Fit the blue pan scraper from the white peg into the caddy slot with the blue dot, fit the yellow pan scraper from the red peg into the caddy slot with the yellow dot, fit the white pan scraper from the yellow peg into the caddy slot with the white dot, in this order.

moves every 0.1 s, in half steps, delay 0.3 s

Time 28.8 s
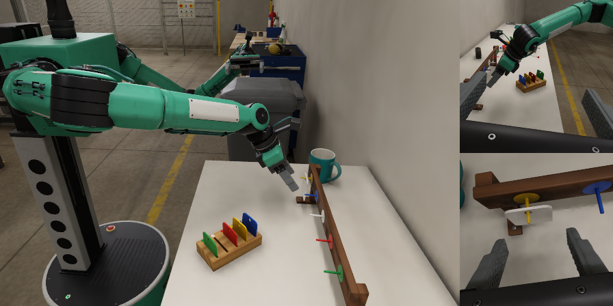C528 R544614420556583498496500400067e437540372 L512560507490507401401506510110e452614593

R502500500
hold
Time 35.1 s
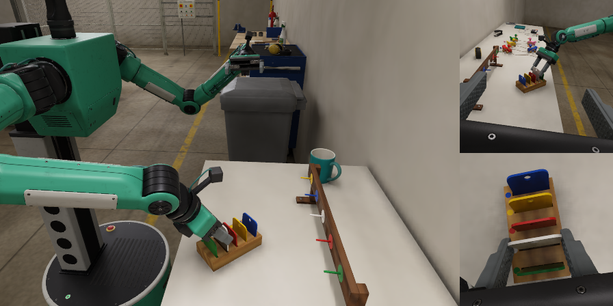C528 R494622380549580535559500419054e378554341 L512560507490507401401506510110e452614593

R498508502
R498510502
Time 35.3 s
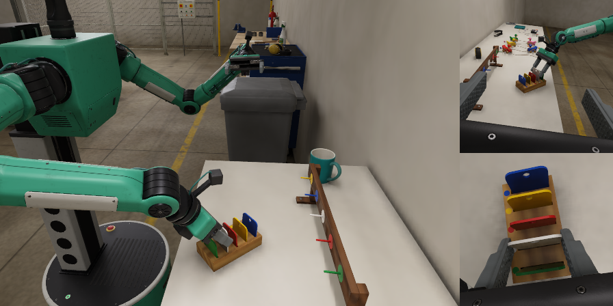C528 R494624379549580535559500419054e378554341 L512560507490507401401506510110e452614593

R498510502
R496508503
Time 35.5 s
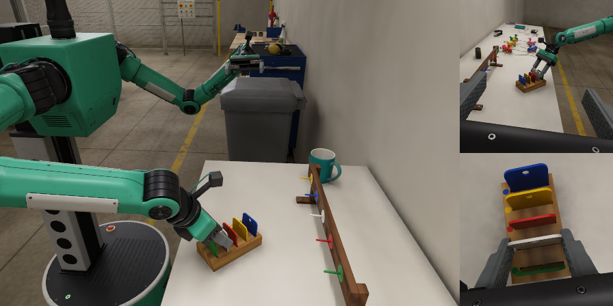C528 R494625379549580535559500419054e379554341 L512560507490507401401506510110e452614593

R499508504
R499508504
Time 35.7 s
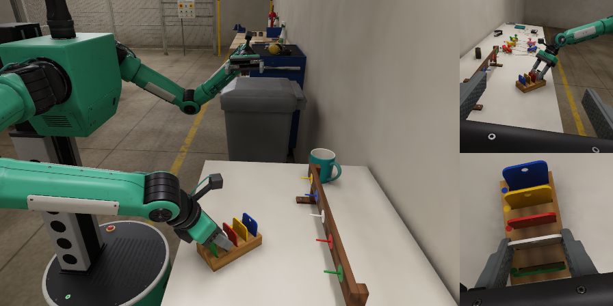C528 R494626379549580535559500419054e379554341 L512560507490507401401506510110e452614593

R498508502
R498498502
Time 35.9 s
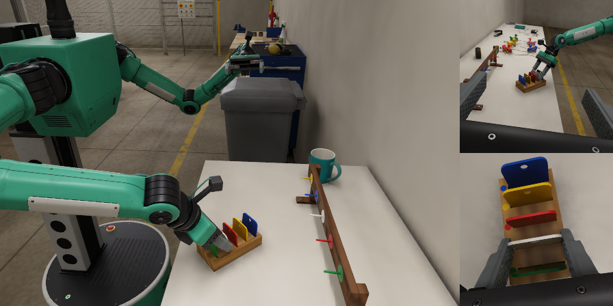C528 R494627379549580535559500419054e379555341 L512560507490507401401506510110e452614593

hold
hold
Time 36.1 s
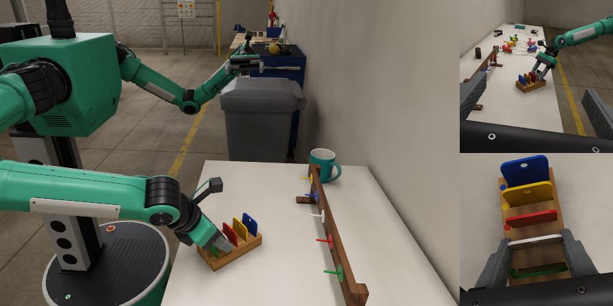C528 R494628380549580536559500419054e380555341 L512560507490507401401506510110e452614593

hold
hold
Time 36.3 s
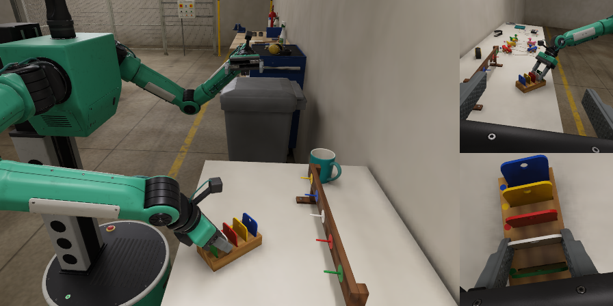C528 R494628380549580536559500419054e380555341 L512560507490507401401506510110e452614593

hold
R498498500500500500531
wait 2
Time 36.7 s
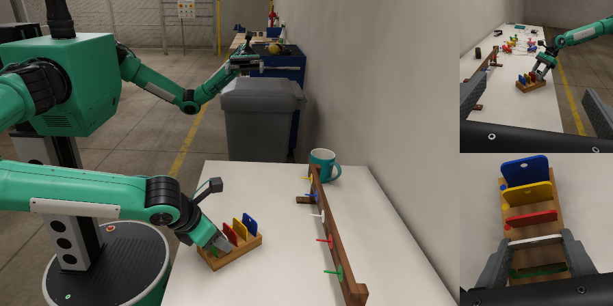C528 R494628380549580535559500419054e380555341 L512560507490507401401506510110e452614593

hold
hold
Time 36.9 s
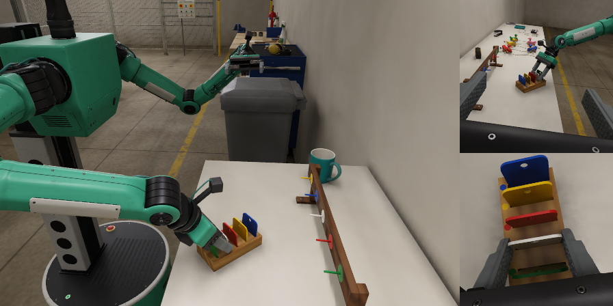C528 R494628379549580536559500419067e380555341 L512560507490507401401506510110e452614593

R496482501
R494462499
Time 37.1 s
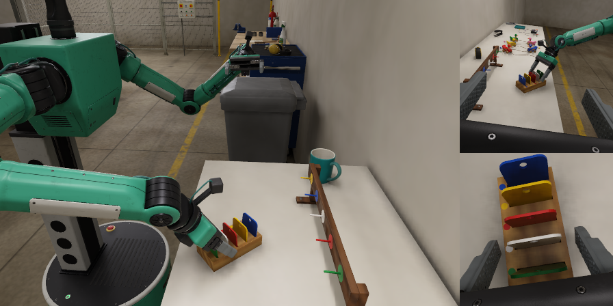C528 R494628379549580536559500419085e380555341 L512560507490507401401506510110e452614593

R485436494
R474416487
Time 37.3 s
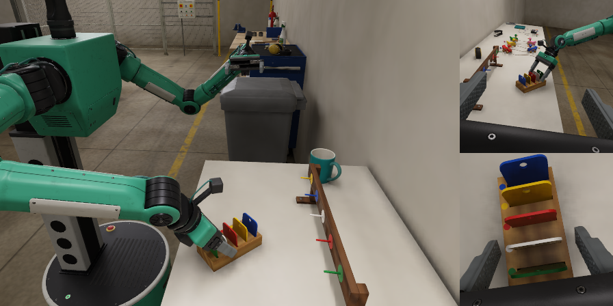C528 R494628379549580536559500419085e380555341 L512560507490507401401506510110e452614593

R467410480
R460418475
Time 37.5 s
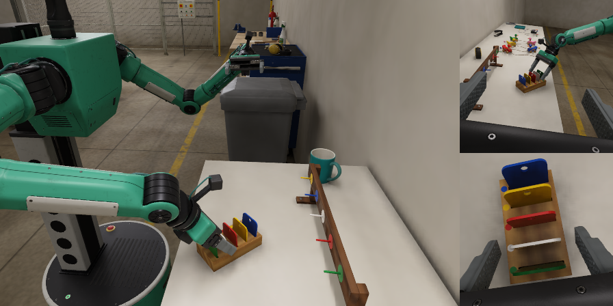C528 R494625379549580536559500419085e378554341 L512560507490507401401506510110e452614593

R464438477
R474458485
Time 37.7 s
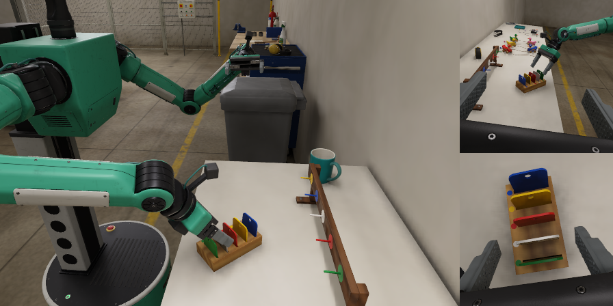C528 R491616377549580535559500419085e374554340 L512560507490507401401506510110e452614593

R485474492
hold
